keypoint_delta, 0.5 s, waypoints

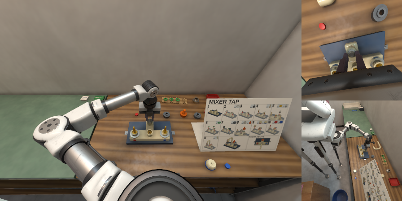R -6 548 404, -1 100 1, 100 1 1, 23. Base. Head 11 45. Camera 1446, 0 70 71, 100 0 0

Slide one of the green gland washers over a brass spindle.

R566489574483499499519499500 E501500
